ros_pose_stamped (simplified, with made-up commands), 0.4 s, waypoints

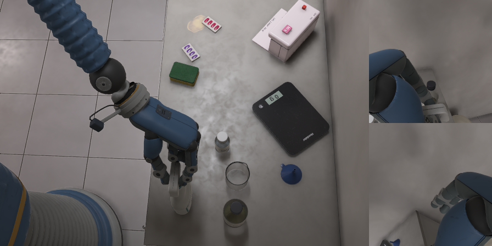R 712 -93 1261, 0 94 -34, 94 -12 -33, 154, tips 26 -17 196, 37 167 199, 7 168 200, -22 168 194. L 618 356 1182, 17 -53 -83, -95 -31 0, 6, tips 26 -51 198, 29 -94 200, 11 -72 101, -19 -69 90. Camera 804 189 2162, -21 30 -93, 93 37 -9
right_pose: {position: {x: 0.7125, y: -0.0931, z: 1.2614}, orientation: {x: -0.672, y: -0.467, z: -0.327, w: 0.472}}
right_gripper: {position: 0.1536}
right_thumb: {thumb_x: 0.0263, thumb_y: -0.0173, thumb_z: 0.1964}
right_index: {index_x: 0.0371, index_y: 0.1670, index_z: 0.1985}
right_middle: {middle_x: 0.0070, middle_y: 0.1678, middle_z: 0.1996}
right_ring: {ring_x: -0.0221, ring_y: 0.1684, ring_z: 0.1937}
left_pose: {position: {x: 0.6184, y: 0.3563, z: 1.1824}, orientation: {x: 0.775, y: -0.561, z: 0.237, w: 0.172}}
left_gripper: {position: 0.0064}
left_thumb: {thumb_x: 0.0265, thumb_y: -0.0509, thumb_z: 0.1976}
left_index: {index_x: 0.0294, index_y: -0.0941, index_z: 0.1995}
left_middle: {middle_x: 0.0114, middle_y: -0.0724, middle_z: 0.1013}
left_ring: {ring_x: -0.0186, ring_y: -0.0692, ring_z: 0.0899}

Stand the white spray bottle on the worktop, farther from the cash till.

right_pose: {position: {x: 0.7128, y: -0.0925, z: 1.2612}, orientation: {x: -0.672, y: -0.467, z: -0.328, w: 0.472}}
left_pose: {position: {x: 0.6157, y: 0.3566, z: 1.1646}, orientation: {x: 0.775, y: -0.560, z: 0.238, w: 0.172}}
left_gripper: {position: 0.0000}
left_thumb: {thumb_x: 0.0320, thumb_y: -0.0760, thumb_z: 0.1901}
left_index: {index_x: 0.0340, index_y: -0.0698, index_z: 0.1901}
left_middle: {middle_x: 0.0114, middle_y: -0.0724, middle_z: 0.1011}
left_ring: {ring_x: -0.0186, ring_y: -0.0693, ring_z: 0.0898}
